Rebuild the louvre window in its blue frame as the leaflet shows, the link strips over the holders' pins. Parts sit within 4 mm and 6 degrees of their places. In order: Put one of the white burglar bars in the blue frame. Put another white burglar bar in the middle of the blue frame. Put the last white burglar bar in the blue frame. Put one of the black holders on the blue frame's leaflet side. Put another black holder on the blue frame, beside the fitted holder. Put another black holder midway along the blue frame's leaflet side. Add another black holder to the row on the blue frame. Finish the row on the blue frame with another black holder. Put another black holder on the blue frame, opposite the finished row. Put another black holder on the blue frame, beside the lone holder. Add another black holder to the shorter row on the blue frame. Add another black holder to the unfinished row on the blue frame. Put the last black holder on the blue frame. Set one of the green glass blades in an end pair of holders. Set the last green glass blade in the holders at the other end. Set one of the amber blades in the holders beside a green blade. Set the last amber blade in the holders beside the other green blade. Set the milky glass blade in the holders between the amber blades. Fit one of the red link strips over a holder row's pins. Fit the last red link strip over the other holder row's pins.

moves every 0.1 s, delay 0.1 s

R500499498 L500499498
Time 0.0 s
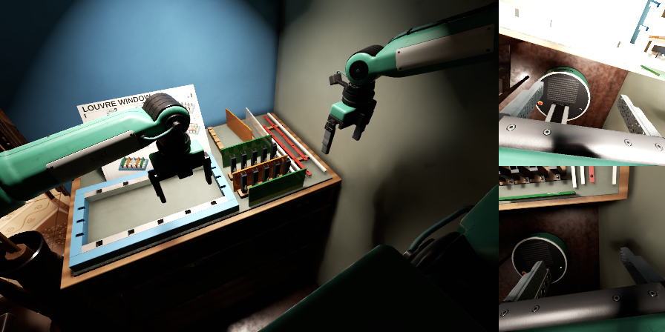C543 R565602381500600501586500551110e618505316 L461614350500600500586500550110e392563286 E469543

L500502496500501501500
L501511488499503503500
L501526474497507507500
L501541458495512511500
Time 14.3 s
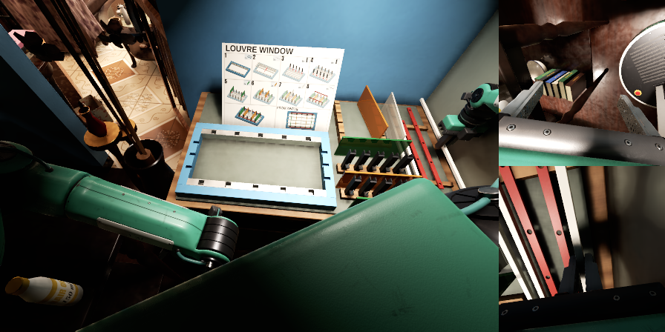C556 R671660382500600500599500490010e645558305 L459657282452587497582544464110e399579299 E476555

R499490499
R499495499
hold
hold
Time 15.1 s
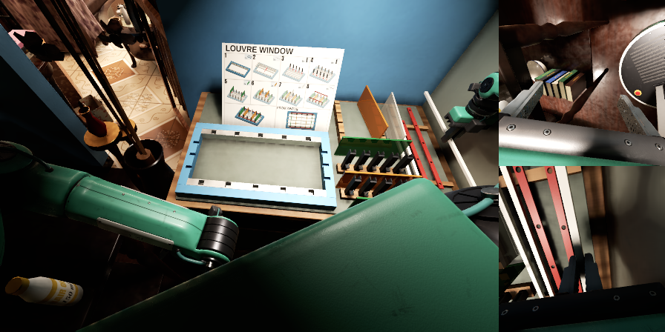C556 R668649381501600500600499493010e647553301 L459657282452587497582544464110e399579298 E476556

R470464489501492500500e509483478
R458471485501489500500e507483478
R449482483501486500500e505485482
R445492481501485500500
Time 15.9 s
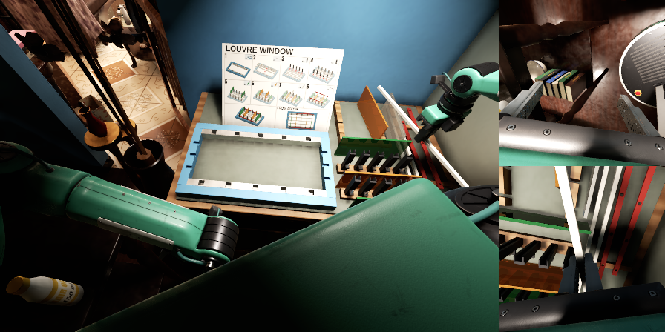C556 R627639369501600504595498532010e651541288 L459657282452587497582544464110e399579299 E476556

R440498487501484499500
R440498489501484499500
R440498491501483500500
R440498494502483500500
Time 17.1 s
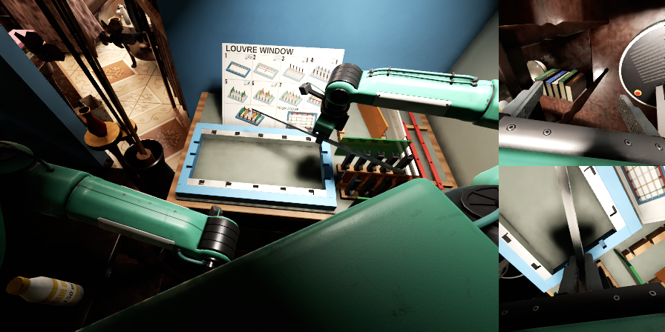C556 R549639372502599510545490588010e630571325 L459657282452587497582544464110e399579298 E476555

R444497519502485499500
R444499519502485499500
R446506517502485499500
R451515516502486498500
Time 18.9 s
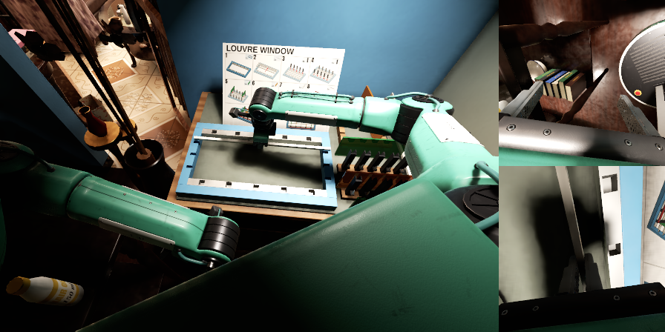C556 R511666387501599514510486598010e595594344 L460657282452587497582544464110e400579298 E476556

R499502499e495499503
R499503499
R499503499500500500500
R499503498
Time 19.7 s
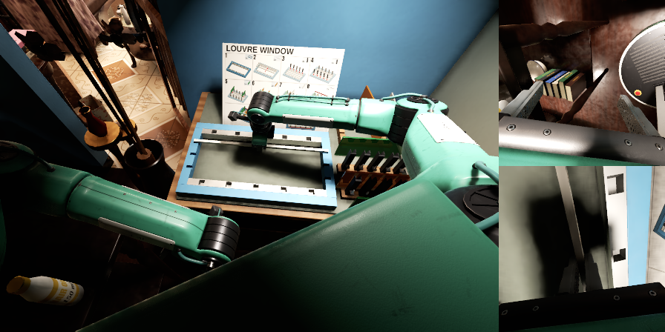C556 R510668387501599515510485598010e593594344 L460657282452587497582544464110e400579299 E476556

R499502494494500501500
R499502495489500501500
R499501496490500501500
R499501497494500501500
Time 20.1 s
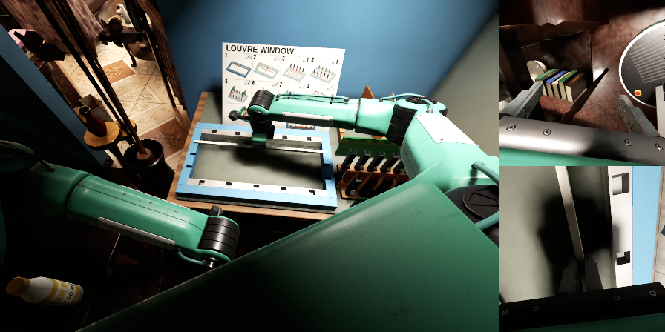C556 R510670385500600502510498599010e592595344 L460657281452587497582544464110e400579298 E476555

R500502498
R500502498
R500501499
hold
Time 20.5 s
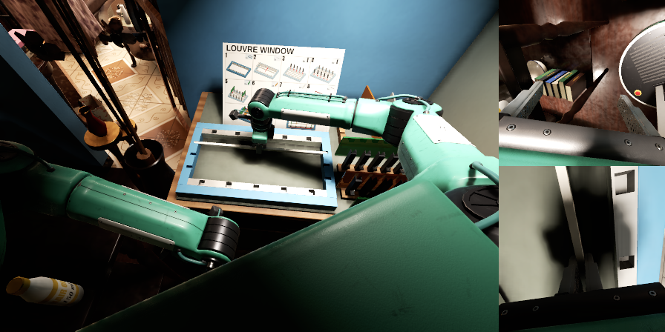C556 R510671386500600500510500599010e591596344 L460657282452587497582544464110e400579298 E476556

hold
R500500498500500500513
hold
hold
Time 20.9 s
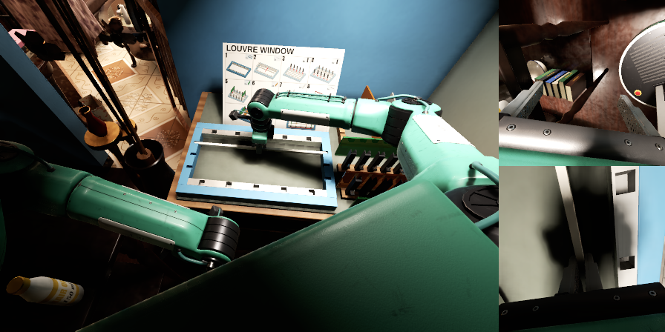C556 R510672385500600500510500599023e591596345 L460657282452587497582544464110e400579299 E476556

hold
hold
hold
R500490499
R500481499500500500496
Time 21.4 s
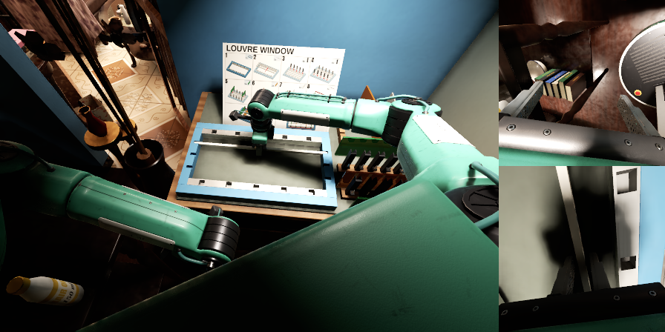C556 R510670385500600500510500599023e592595345 L460657282452587497582544464110e400579298 E476556

R504475499500498500500
R512474497500495500500
R527475495500490500500
R542477494500486500500
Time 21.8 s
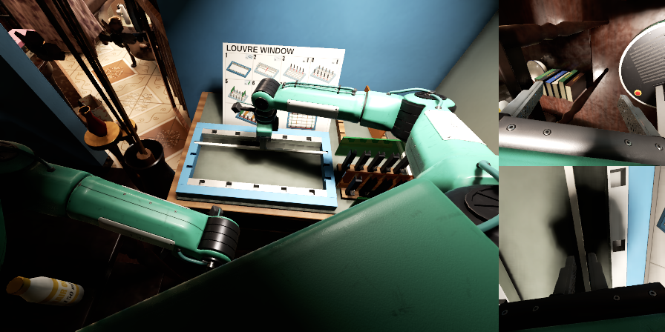C556 R517660385500600500502500600019e599590344 L460657282452588497582544464110e400579298 E476556

R552480492500482500500
R556482492500480500500e544474480
R557484492500480500500
R558484492500480499500
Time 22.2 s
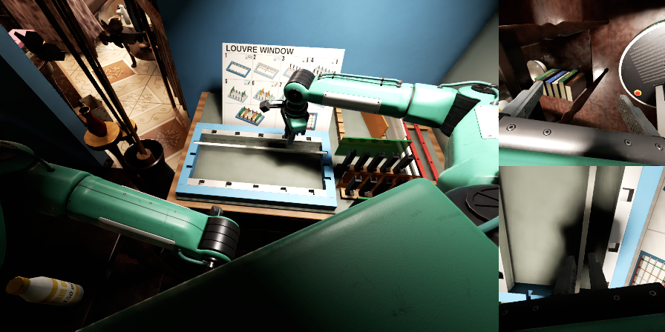C556 R541652382500600501473499596019e619579334 L460657282452587497582544464110e400579299 E476555

R558485491500479499500
R558484491499479500500
R558484492499479500500
R558485492500479500500
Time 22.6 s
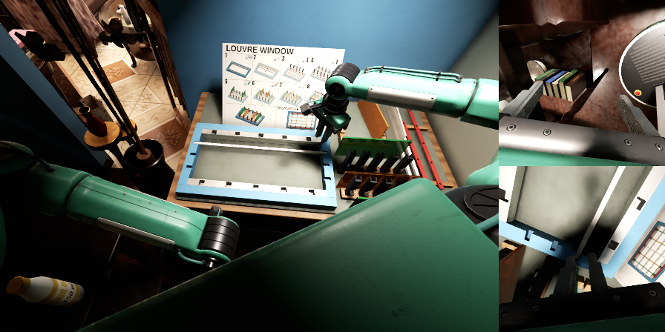C556 R567646379500600500444500583019e635567320 L460657282452587497582544464110e399579299 E476556

R558485492500480500500
R558484492500480500500
R558484492500479499500
R558484492500479499500
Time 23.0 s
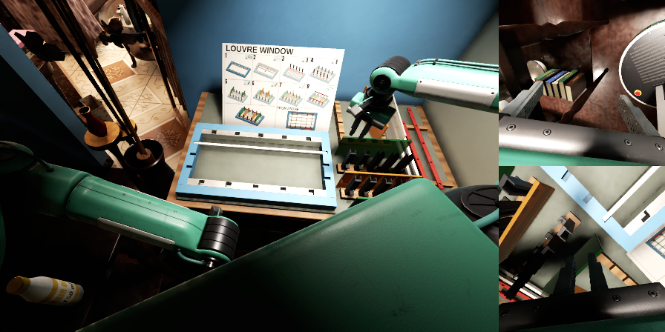C556 R593639376500600500421500562019e645555305 L459657282452587497582544464110e399579299 E476556

R558484492500479500500
R558485492500480500500
R556488492500480500500e508485475
R553494492500481500500
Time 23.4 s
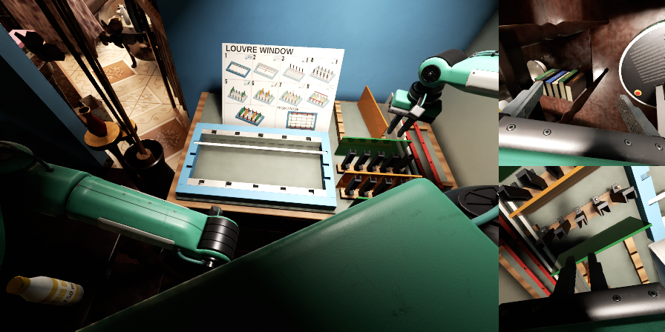C556 R618634373500600500406500535019e650545292 L459657282452587497582544464110e399579299 E476555

R546507493501483500500
R538522494501486499500
R528537496500490499500
R518547497500493500500
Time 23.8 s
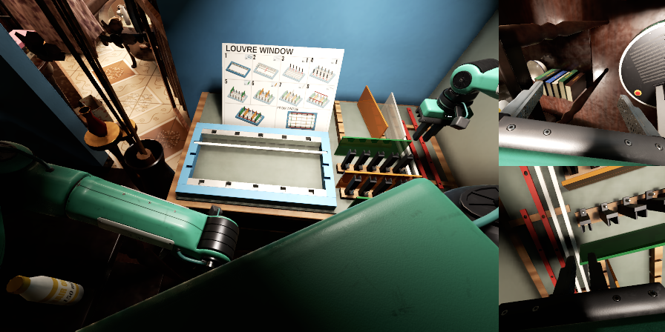C556 R636643371500600500401500514019e651544290 L459657282452587497582544464110e399579299 E476556

R510546498500496500500
R505538498
R501526498
R499516498
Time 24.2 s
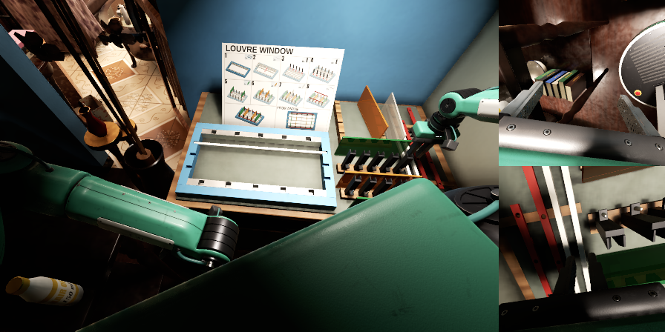C556 R639660370500600500401500510019e649549296 L459657282452587497582544464110e399579298 E476556

R499507498
hold
R499499499
hold
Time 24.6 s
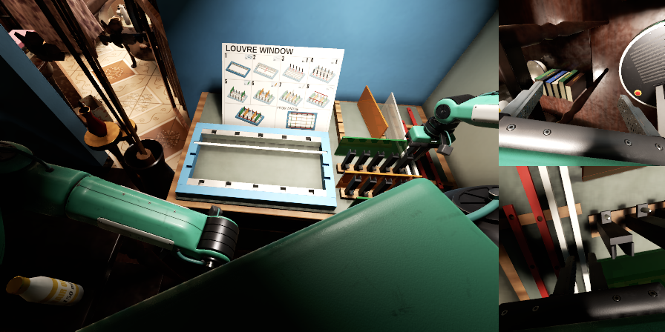C556 R639662370500600500401500510019e649550297 L459657282452587497582544464110e399579299 E476556

hold
hold
R500504499
R500509499
R500511499
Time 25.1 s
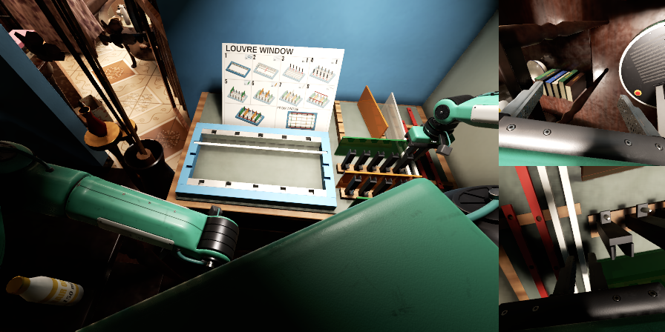C556 R639664370500600500401500510019e648551298 L459657282452587497582544464110e399579299 E476556

R499509499
R499505498
hold
hold
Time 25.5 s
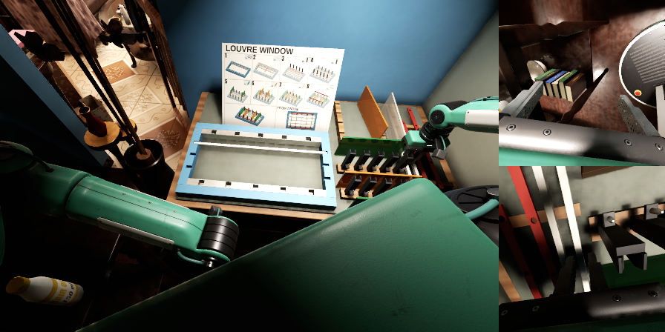C556 R639668370500600500401500510019e648552299 L459657282452587497582544464110e399579298 E476555

R500498499
hold
hold
R499500499
R499502499
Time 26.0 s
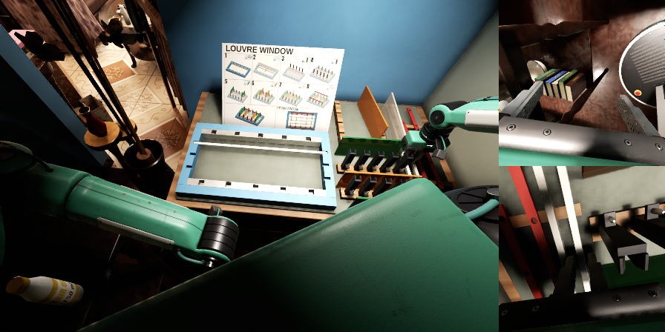C556 R639668370500600500401500510019e648552300 L459657282452587497582544464110e399579299 E476556

R500504498
R500505498
R499504499
R499504499
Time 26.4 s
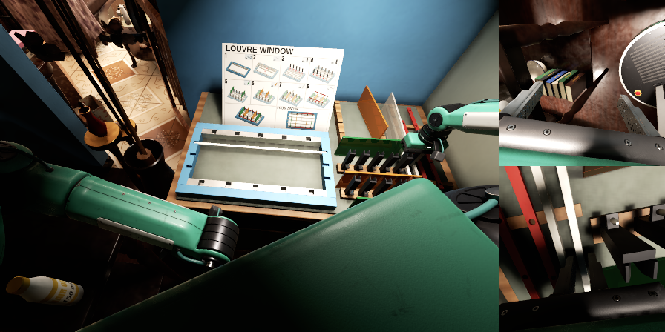C556 R639670370500600500401500510019e647553301 L459657282452587497582544464110e399579299 E476556

R499504499
R499504499500500500481
R500502499
hold
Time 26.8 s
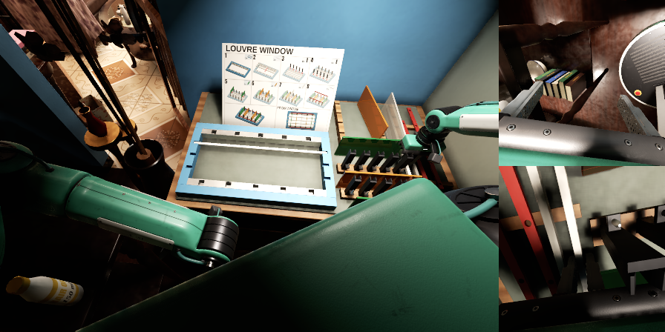C556 R639672370500600500401500510010e647554302 L459657282452587497582544464110e399579299 E476556

hold
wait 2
R501491499
R501482499
R500471499
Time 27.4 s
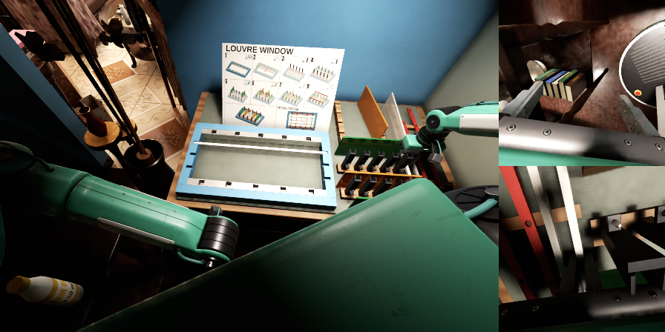C556 R639670370500600499401500510010e647553300 L459657282452587497582544464110e399579298 E476556

R499465498
R499470499
R499480499
R499490500
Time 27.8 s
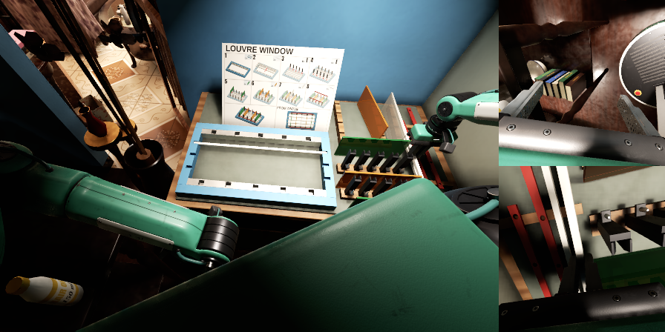C556 R639658370500600499401500510010e649548296 L459657282452587497582544464110e399579299 E476556

hold
hold
hold
R499488498
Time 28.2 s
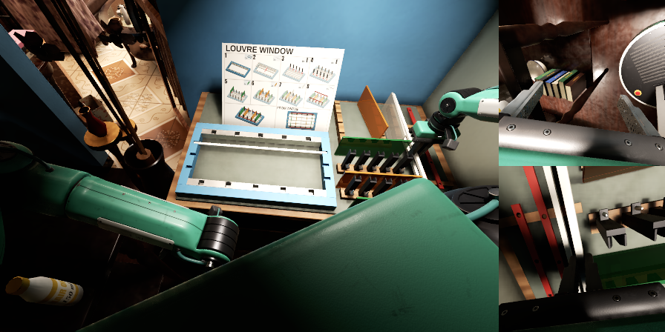C556 R639658370500600499401500510010e649548295 L459657282452587497582544464110e399579298 E476555

R499477498
R497464499502500499500e504492487
R492455499502502500500e505492482
R485448499502505500500
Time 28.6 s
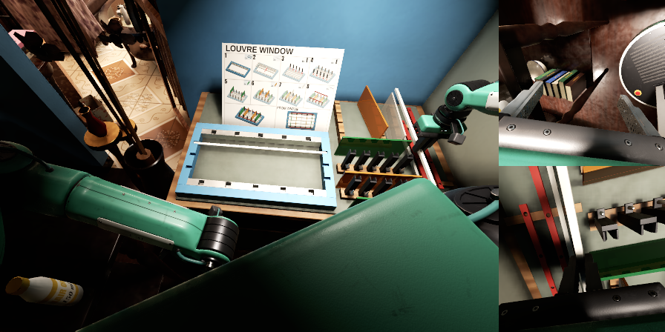C556 R637644370501600500401501512010e651544289 L459657282452587497582544464110e399579298 E476555

R476447499501507500500
R465457500501510500500
R455470501502513500500
R446483501503515500500
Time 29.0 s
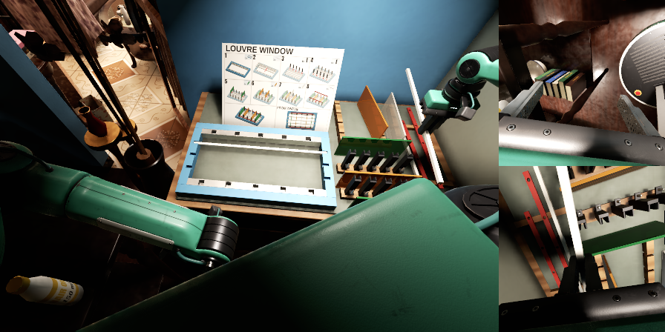C556 R626627370501600501403501525010e651542286 L459657282452587497582544464110e399579299 E476556

R441492500502517500500
R439497500502518501500
R439498500502518501500
R439498500502518501500
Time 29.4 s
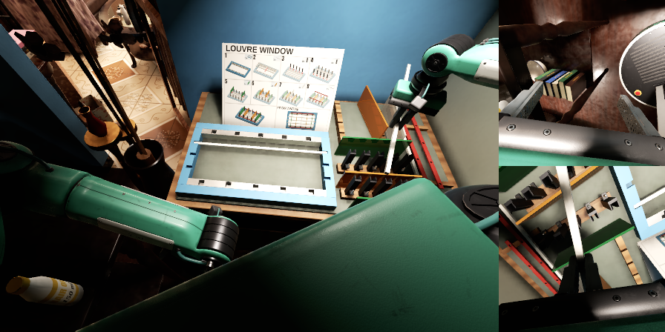C556 R600625371501600504414499550010e649548295 L459657282452587497582544464110e399579298 E476556

R439498500503518501500
R439498500503517501500
R439498500502517501500
R439498500502518501500e473527542
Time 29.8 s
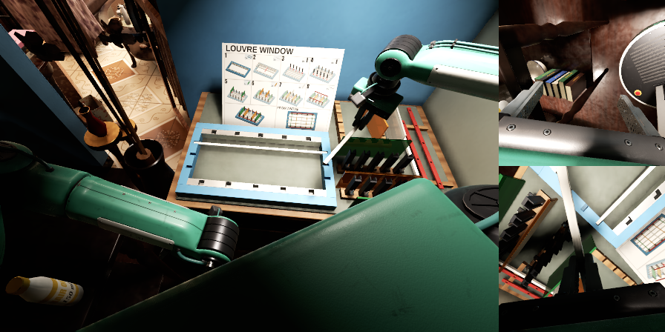C556 R574625372501600507431496573010e642559311 L459657282452587497582544464110e399579299 E476556

R439498500502518501500e470524542
R439498500502517502500
R439498500502517502500
R439498500503517502500
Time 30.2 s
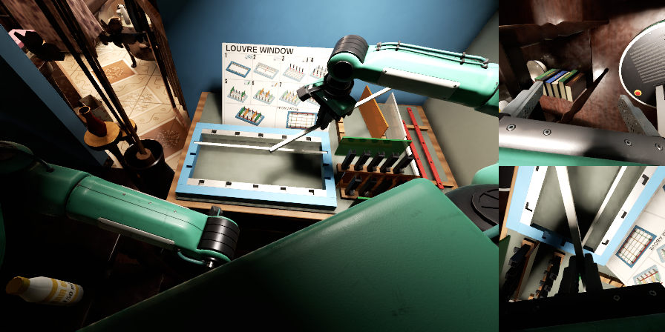C556 R547625373501600509455493589010e627570329 L459657282452587497582544464110e399579298 E476556

R439498500503517501500
R439498500502518502500
R440499500502517502500
R444506500502516502500
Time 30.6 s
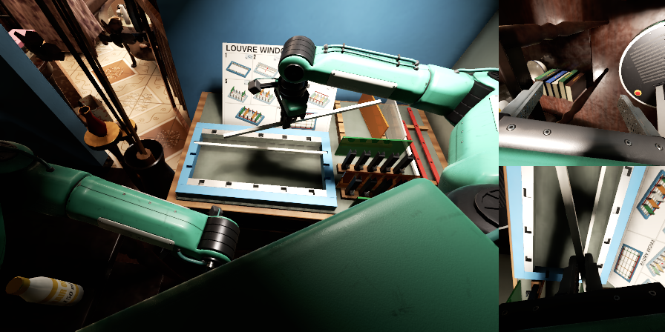C556 R517625374501599512485488598010e606579344 L460657282452587497582544464110e400579298 E476556

R450516499502515502500
R460530499502512501500e461521510
R469543499502509501500e469522504
R479551499501506501500e478523499
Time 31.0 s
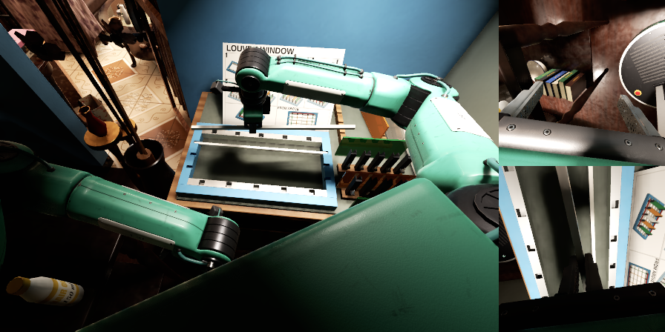C556 R500636374501599514503486599010e589589348 L460657282452587497582544464110e400579298 E476555

R488553499500504500500e484524495
R494547499e489520494
R498539498501500499500e492516495
R500527499501500499500e495511496
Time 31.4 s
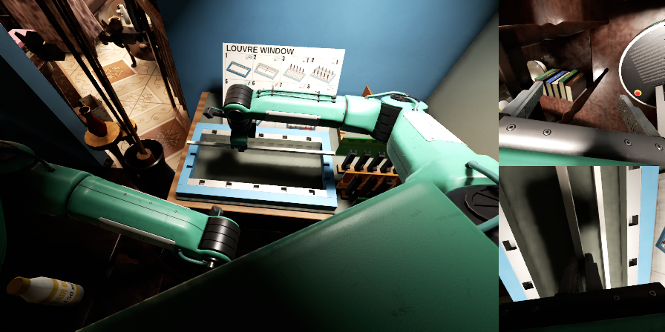C556 R494660374501599514509486599010e584598346 L460657282452587497582544464110e400579298 E476555

R501516498e496507498
R501506499e496502500
hold
hold
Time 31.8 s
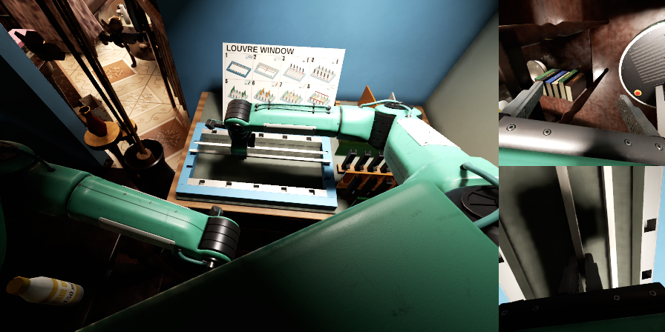C556 R494665374501599515509485599010e584600345 L460657282452587497582544464110e400579298 E476556

R500498498500501499500
hold
hold
hold
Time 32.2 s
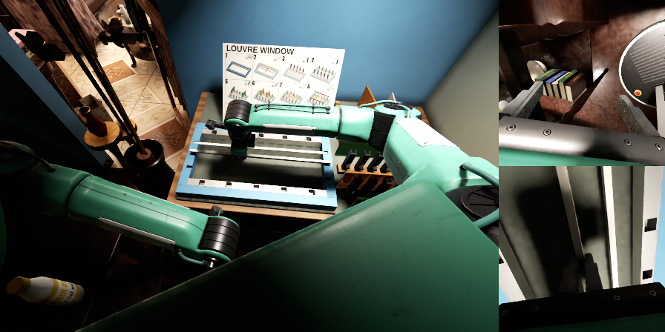C556 R494665374501599514510486598010e584600345 L460657282452587497582544464110e400579298 E476556

R500500499500500498500
R500502498500501498500
R499503498
R499503498
R500503499
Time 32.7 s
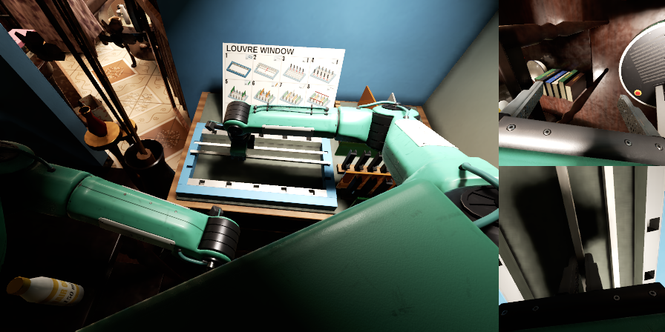C556 R494667374502599514510486598010e583601345 L460657282452587497582544464110e400579298 E476556

R499501499
R497500498500500499500
R498500496
R499500494499500499500
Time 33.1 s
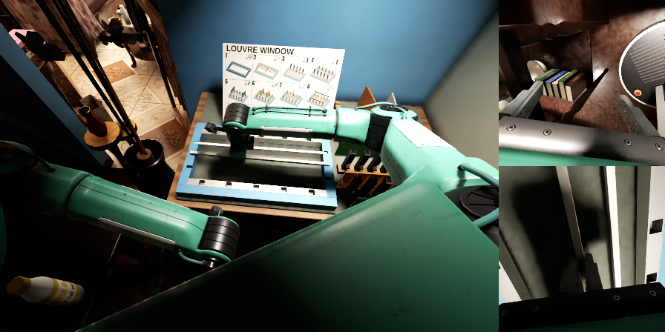C556 R494668374503599514510485598010e582601345 L460657282452587497582544464110e400579299 E476556

R499499495494501500500
R499499495488501500500
R499501496490501500500
R500502497495501500500
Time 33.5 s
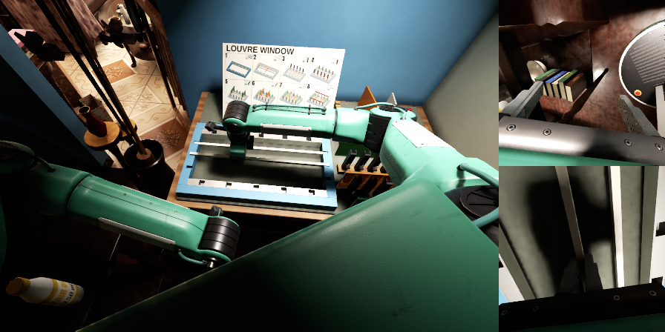C556 R494668373502600504510496599010e581601345 L460657281452587497582544464110e400579298 E476556

R500503498498501500500
R501503498
R500500498
hold
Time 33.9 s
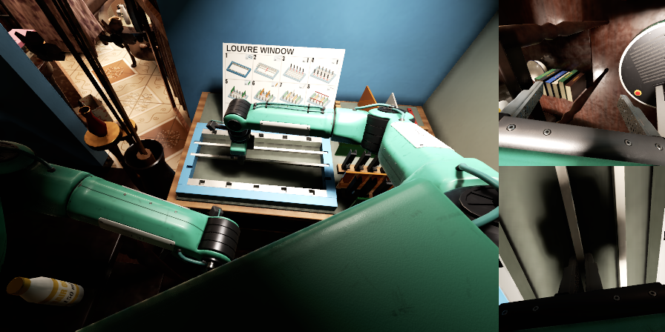C556 R494670373502600501510499599010e581602345 L460657282452587497582544464110e400579298 E476556

hold
R499499498500500500513
hold
hold
hold
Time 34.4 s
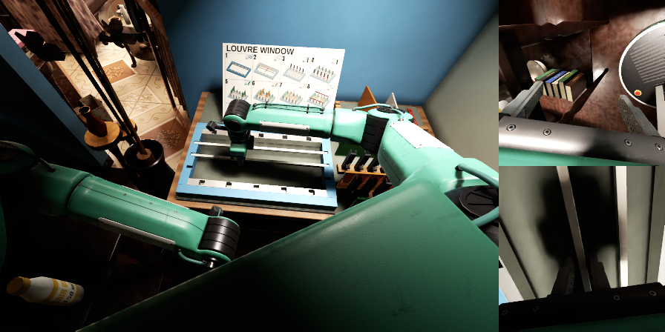C556 R494671373502600501510499599023e581602345 L460657282452587497582544464110e400579299 E476556

hold
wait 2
R500491499
R501482499500501500493
R506477498500502501500
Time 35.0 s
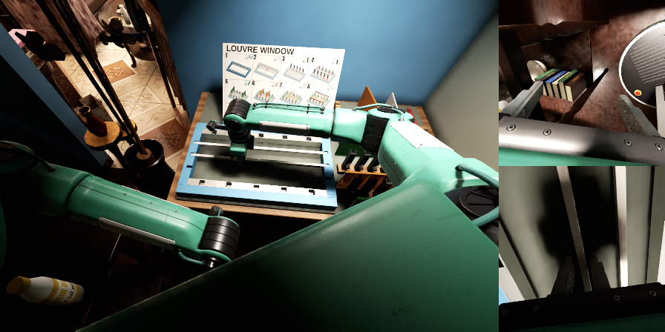C556 R494668373502600501511499599023e582601345 L460657282452587497582544464110e400579299 E476556

R515477498500504500500
R530477498500509500500
R543479497500513500500
R552483497500515500500e546483487
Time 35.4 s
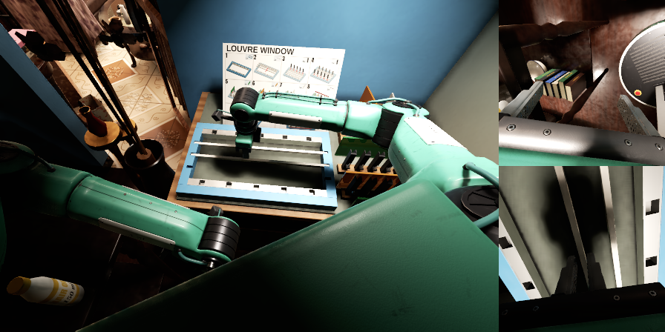C556 R504658373501600501521499598016e594596343 L460657282452588497582544464110e400579298 E476556

R556486498500516500500e547480484
R557486498500517500500
R557487497500517500500
R556487497499517500500
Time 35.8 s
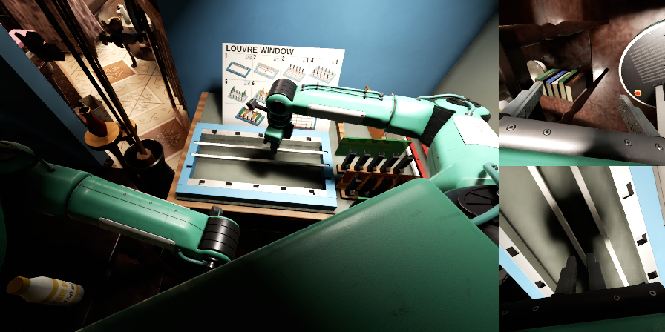C556 R532652372501600501547499588016e616587334 L460657282452587497582544464110e400579298 E476556

R557487497499517500500
R557487497500517500500
R557487497500517499500
R556487497500517499500
